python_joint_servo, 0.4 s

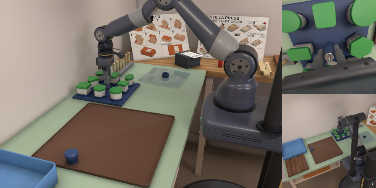R joints 4 58 57 0 65 -15, 643 -46 61, 0 0 -100, -18 98 0, 32. Torso joints 527. Base. Camera 112 972 537, 30 -85 -44, -94 -33 0
arm.servo_j([0.078, 1.004, 0.997, -0.003, 1.142, -0.258])
arm.gripper.move(0.032)
torso.move(0.527)
base.move(0.000, 0.000, 0.000)

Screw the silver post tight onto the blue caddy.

arm.servo_j([0.078, 1.006, 0.996, -0.002, 1.143, -0.261])
arm.gripper.move(0.009)
